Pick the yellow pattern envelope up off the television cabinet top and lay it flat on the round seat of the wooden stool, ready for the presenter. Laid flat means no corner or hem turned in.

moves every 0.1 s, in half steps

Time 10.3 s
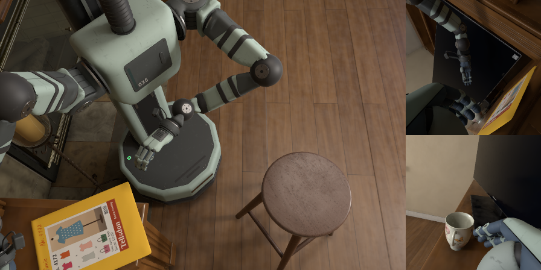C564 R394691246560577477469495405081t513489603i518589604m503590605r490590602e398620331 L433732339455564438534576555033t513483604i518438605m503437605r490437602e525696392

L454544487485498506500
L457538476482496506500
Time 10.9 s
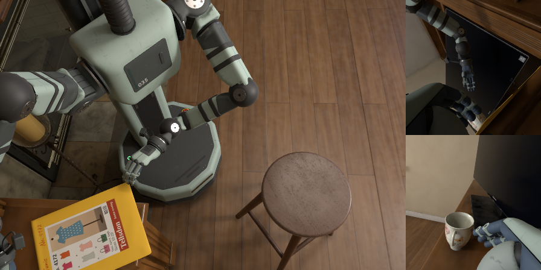C564 R394691246560577477469495405081t513489603i518589604m503590605r490590602e398620331 L422740330455549425525587542026t513480604i518442605m503441605r490440602e510716389

L488500480492496504500t500497500i500505500m500505500r500505500
L493498489t500498500m500504500r500505500
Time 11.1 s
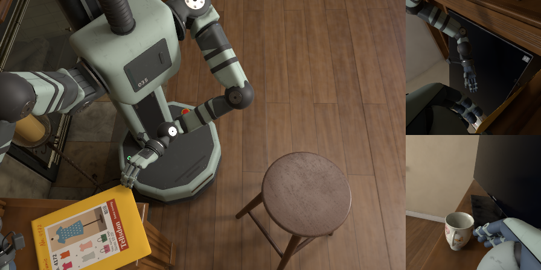C564 R394691246560577477469495405081t513489603i518589604m503590605r490590602e398620331 L420740327455546423523589540021t513478604i518444605m503444605r490443602e507718389

L498498499499500502500t500497500i500503500e496510505
L500500503
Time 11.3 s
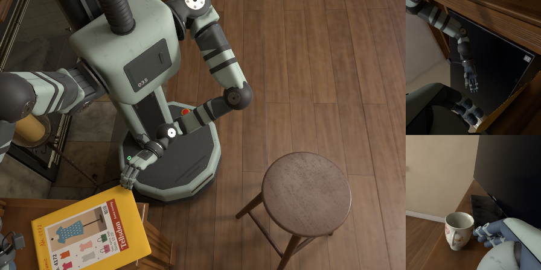C564 R394691246560577477469495405081t513489603i518589604m503590605r490590602e398620331 L420740326455545423523589539017t513477604i518447605m504447605r490446602e507719389

Lt500499500i500502500r500503500
Lt500495499i500504499m500502499r500506500
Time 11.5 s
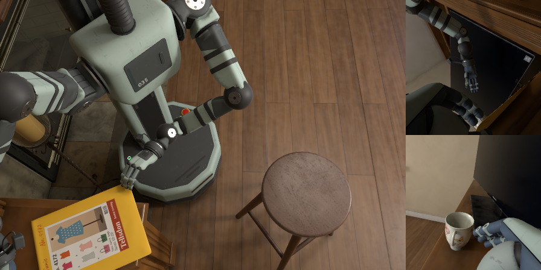C564 R394691246560577477469495405081t513489603i518589604m503590605r490590602e398620331 L420740327455545423523589539015t513475604i518447605m504447605r490447602e507720389

Lt500499500i500502500m500503500r500503500
Lt499497500i500504500m500504500r500505500
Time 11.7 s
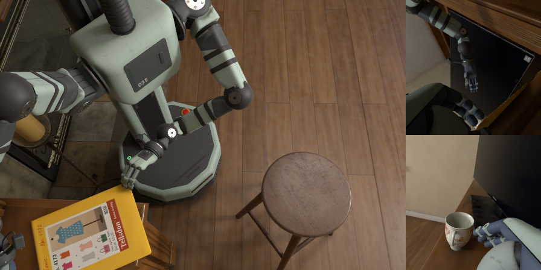C564 R394691246560577477469495405081t513489603i518589604m503590605r490590602e398620331 L420740327455545423523589539011t513473604i518450605m504449605r490451602e507720389

Lt499498501m500504501r500505500
Li500504500m500504500r500505500
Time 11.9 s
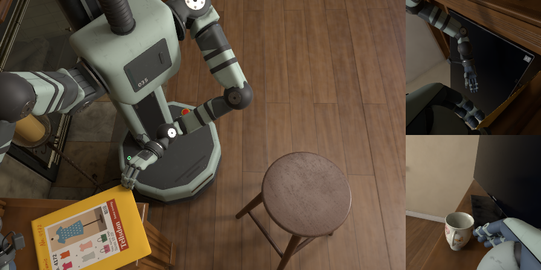C564 R394691246560577477469495405081t513489603i518589604m503590605r490590602e398620331 L420740327455545423523589539009t512473604i518451605m504451605r490453602e507720389

L500498503t500496500i500505500m500505500r500506500
Lt500495500m500505500r500506500
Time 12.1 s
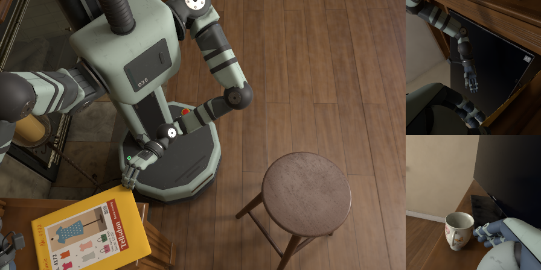C564 R394691246560577477469495405081t513489603i518589604m503590605r490590602e398620331 L420740327455545423523589539005t512471605i518453605m504454605r490456602e507720389

Lt500495500i500505500m500505500r500506500
Lt500495500i500505499m500505500
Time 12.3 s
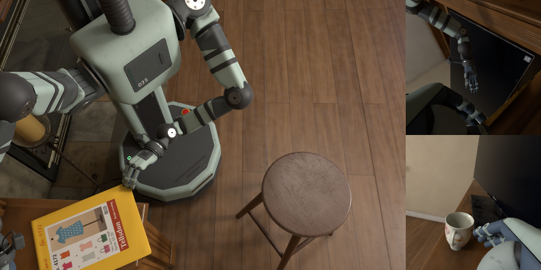C564 R394691246560577477469495405081t513489603i518589604m503590605r490590602e398620331 L420740327455545423523589539001t512469605i518456605m503456606r489459603e507720389

Lt500495500i500505499m500506500
Lt500493499i500505498
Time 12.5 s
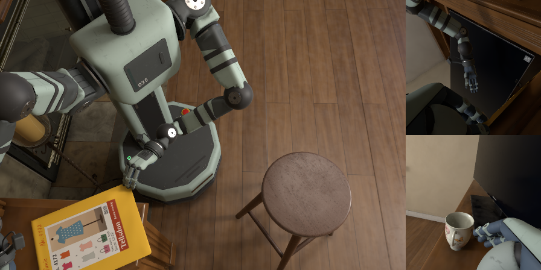C564 R394691246560577477469495405081t513489603i518589604m503590605r490590602e398620331 L420740327455545423523589539000t512469605i518457606m503458607r489462603e507720389

Lt501494499i500502499m500503498
Lt501490497i499505498m500505497
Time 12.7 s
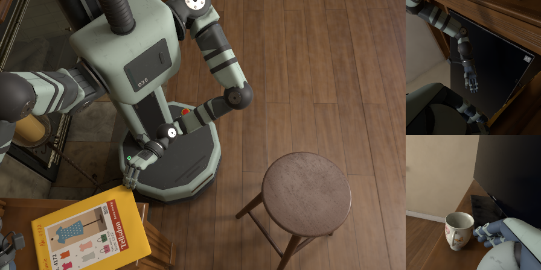C564 R394691246560577477469495405081t513489603i518589604m503590605r490590602e398620331 L420740327455545423523589539000t512468606i518458605m503459607r490462602e507720389

Lt502486496i499506498m501505497
hold
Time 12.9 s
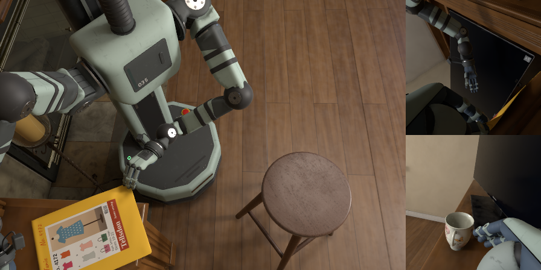C564 R394691246560577477469495405081t513489603i518589604m503590605r490590602e398620331 L420740327455545423523589539000t512467606i518458605m503459606r490462602e507720389

hold
Li499507497m500506497
hold
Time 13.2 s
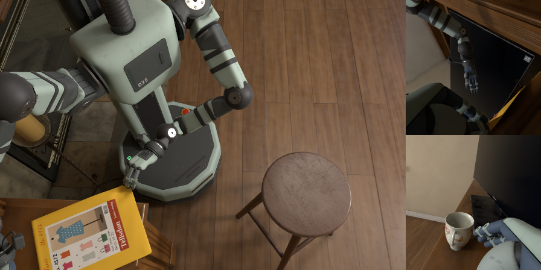C564 R394691246560577477469495405081t513489603i518589604m503590605r490590602e398620331 L420740327455545423523589539000t512467606i518458605m504458607r490462602e507720389

L499494502
L497474498505500497500
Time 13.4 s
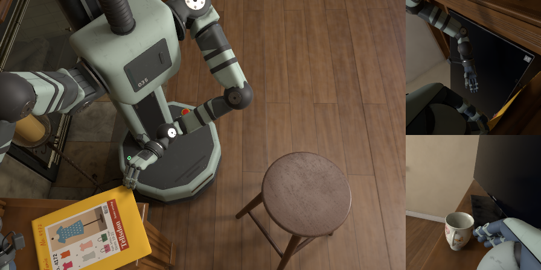C564 R394691246560577477469495405081t513489603i518589604m503590605r490590602e398620331 L420740327455545423523589539000t512467606i518458605m503459607r490462602e507719389

L496448492509502495500
L492422484513502493500
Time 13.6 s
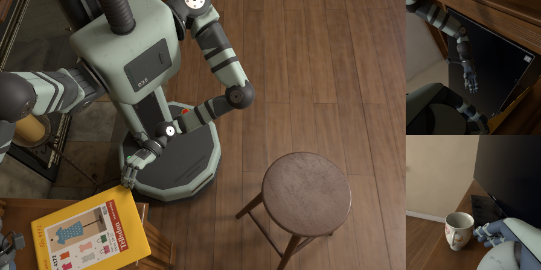C564 R394691246560577477469495405081t513489603i518589604m503590605r490590602e398620331 L420737326456548424524588541000t512467606i518458605m503459607r490462602e508714387

L490406477517502491500
L487394472516500492500e516390470
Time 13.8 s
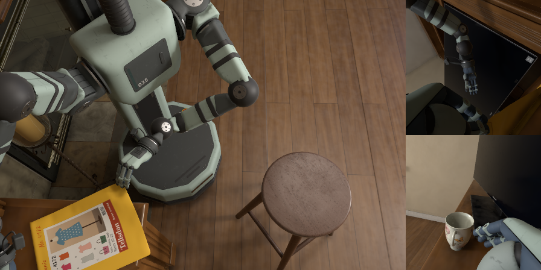C564 R394691246560577477469495405081t513489603i518589604m503590605r490590602e398620331 L419729324456553427527585546000t512467606i518458605m503459607r490462602e511704383

L486390469513496493500e509394476
L487388464511494493500e504402485
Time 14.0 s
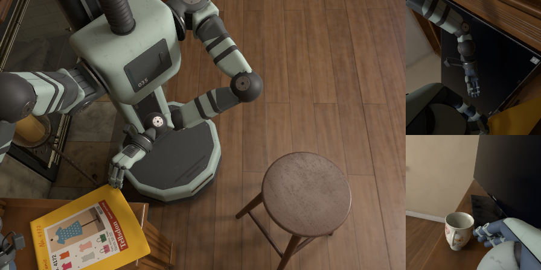C564 R394691246560577477469495405081t513489603i518589604m503590605r490590602e398620331 L417715319459559431529580552000t512466606i518458605m503459607r490462602e512693381

L491386463508494493500e501412493
Re500502497 L501388463508494493500e498428496
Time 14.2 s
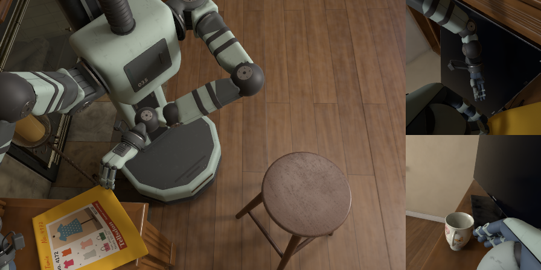C564 R394691246560577477469495405081t513489603i518589604m503590605r490590602e398620331 L416703315462562432530578555000t512466606i518458605m503459607r490462602e512684380

L510390465508494493500e494436498
L522390466509492495500e490438497
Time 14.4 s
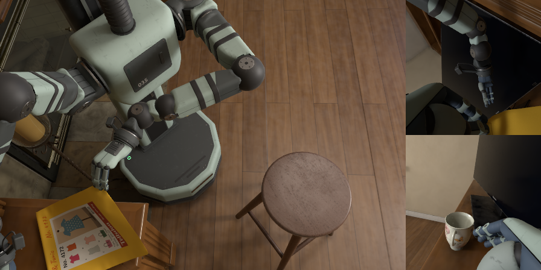C564 R394691246560577477469495405081t513489603i518589604m503590605r490590602e398620331 L417692311465565432530576557000t512466606i518458605m503459607r490462602e511677380

L526390470511492496500e486438499
L534392476511492496500e486434504
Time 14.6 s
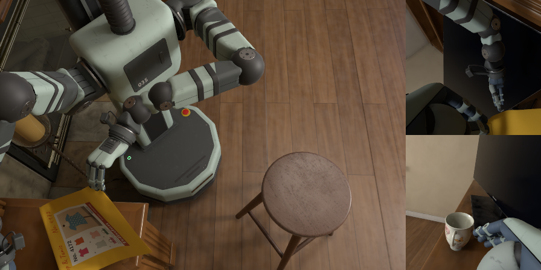C564 R394691246560577477469495405081t513489603i518589604m503590605r490590602e398620331 L420680307468568434529574561000t512466606i518458605m503459607r490462602e510670380

L539392483509492495500e487430510
L547394486509492495500e492430517
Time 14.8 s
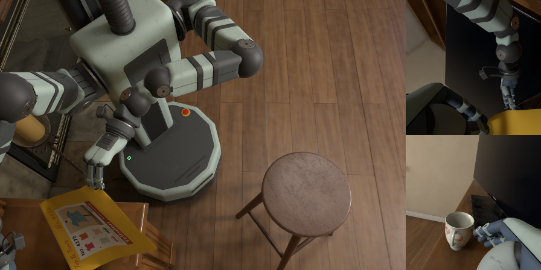C564 R394691246560577477469495405081t513489603i518589604m503590605r490590602e398621331 L424669305471571435529571564000t512466606i518458605m503459607r490462602e509663381

L554396489508490496500e494432521
L567406492508488496500e502442527
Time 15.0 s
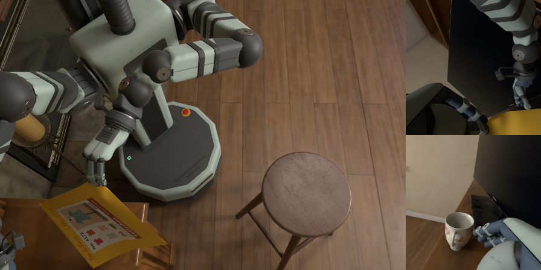C564 R394691246560577477469495405081t513489603i518589604m503590605r490590602e398620331 L428661303473573437528569567000t512466606i518458605m503459607r490462602e508656383

L579416494507488498500
L591432495504490498500
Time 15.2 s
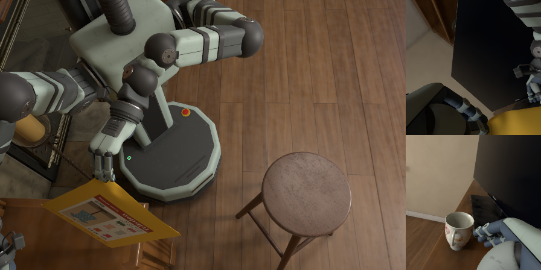C564 R394691246560577477469495405081t513489603i518589604m503590605r490590602e398620331 L438650302477575438525566571000t512466606i518458605m503459607r490462602e509650386

L602448497504490498500
L611468496504490498500
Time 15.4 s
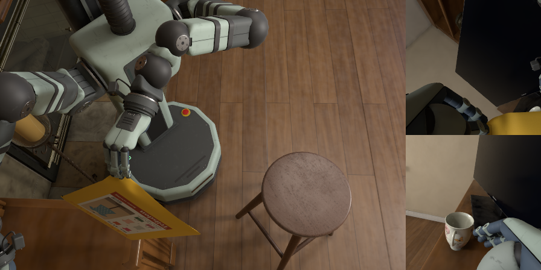C564 R394691246560577477469495405081t513489603i518589604m503590605r490590602e398620331 L445645301479576438524565572000t512466606i518458605m503459607r490462602e513648390

L615482494501492498500e545512528
L615498494500492500500e547526524
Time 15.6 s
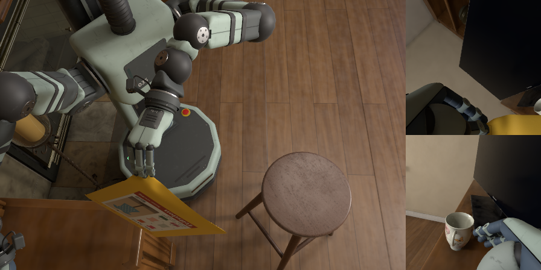C564 R394691246560577477469495405081t513489603i518589604m503590605r490590602e398620331 L460642300482577438521564574000t512466606i518458605m503459607r490462602e517648393

L615508494500494500500
L615516497500494500500
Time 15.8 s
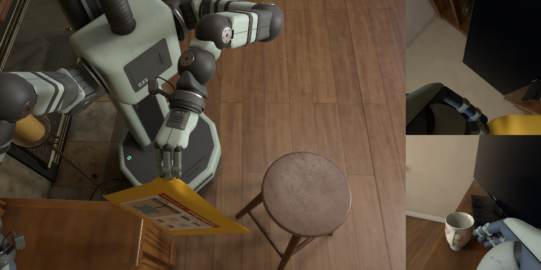C564 R394691246560577477469495405081t513489603i518589604m503590605r490590602e398620331 L469643299483577438520564574000t512466606i518458605m503459607r490462602e522651396

L615524497500492500500
L609532497500492500500
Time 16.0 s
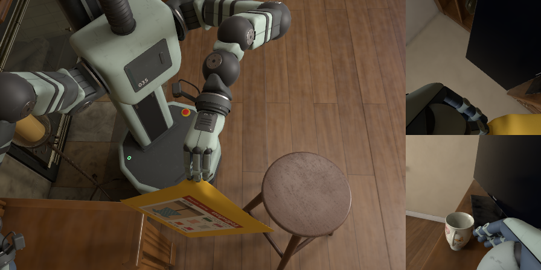C564 R394691246560577477469495405081t513489603i518589604m503590605r490590602e398620331 L484646298485577438518564575000t512466606i518458605m503459607r490462602e527654400

L608536496500492500500e535540523
L606542498500492500500e533542523
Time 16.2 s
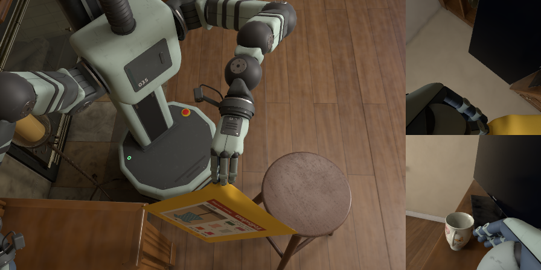C564 R394691246560577477469495405081t513489603i518589604m503590605r490590602e398620331 L496650298487577437515564575000t512466606i518458605m503459607r490462602e531658403

L605546499500492500500e530540524
L604550501500492500500e527538527
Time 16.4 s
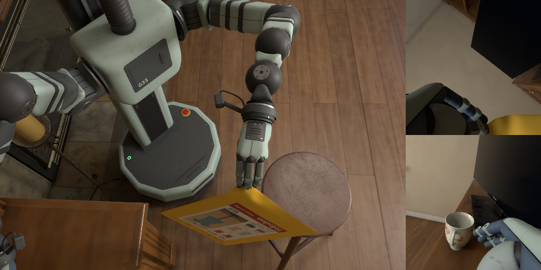C564 R394691246560577477469495405081t513489603i518589604m503590605r490590602e398620331 L507655297488577437513564576000t512466606i518458605m503459607r490462602e534662406

L601552501500490500500e522538520
L600556500500488500500
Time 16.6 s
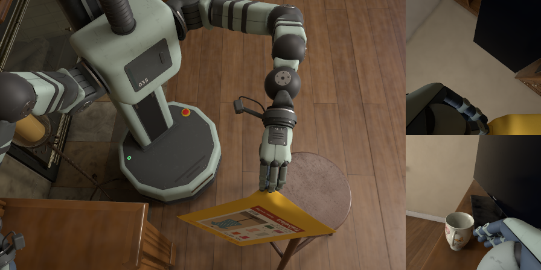C564 R394691246560577477469495405081t513489603i518589604m503590605r490590602e398620331 L515659297490577437512564576000t512466606i518458605m503459607r490462602e537666408

L598556501498488499500
L599558504498488499500
